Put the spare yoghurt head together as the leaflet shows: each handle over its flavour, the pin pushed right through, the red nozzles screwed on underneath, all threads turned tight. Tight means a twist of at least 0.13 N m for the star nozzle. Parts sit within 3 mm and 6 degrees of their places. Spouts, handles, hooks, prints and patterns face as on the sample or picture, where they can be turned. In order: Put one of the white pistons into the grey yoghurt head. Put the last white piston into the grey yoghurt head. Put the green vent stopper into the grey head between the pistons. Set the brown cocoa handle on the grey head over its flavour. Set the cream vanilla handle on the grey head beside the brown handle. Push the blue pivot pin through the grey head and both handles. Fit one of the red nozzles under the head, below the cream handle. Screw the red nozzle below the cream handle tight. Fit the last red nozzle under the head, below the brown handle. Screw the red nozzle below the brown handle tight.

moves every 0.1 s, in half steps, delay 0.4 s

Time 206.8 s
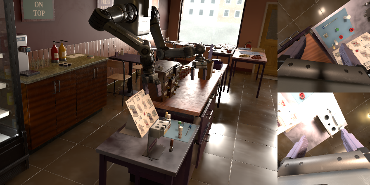C519 R529626607525597500567483428094e449520593 L616619689503599488408498461094e556586758

hold
R508498505502500499500
R519496512502500496500
R546492528505498490500
R577484549510496482500
R605472567515496474500
R624458579520498467500
R628444579523502465500
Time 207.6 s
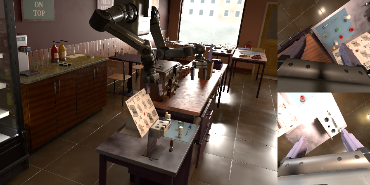C519 R534625610528596502567482428094e450523593 L616620689503599488408498461094e556586758

R621432571525506464500
R611424559526510463500
R596420542527512464500
R582416523527516467500
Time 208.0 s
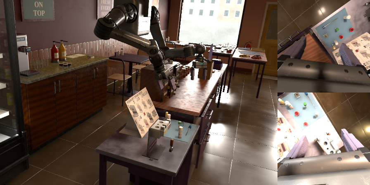C519 R560616627549586515563477426094e457534593 L616620689503599488408498461094e556586758

R570416507527520467500
R553422486528524469500
R537430465527528472500
R521438447525530473500
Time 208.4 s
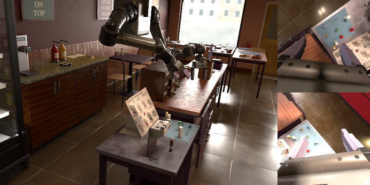C519 R582598636572565525549478416094e462540594 L616619689503599488408498461094e556586758

R507448435527532474500
R489462420527536479500
R470478408526540482500
R451494401526542484500
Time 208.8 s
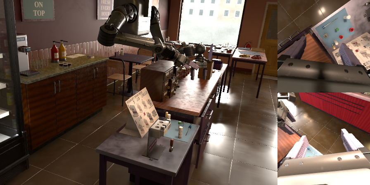C519 R591580628590540517523490403094e458539595 L616619689503599488408498461094e556586758

R434510400525542487500
R427522408522540489500
R428530425517534494500
R443526446512526497500
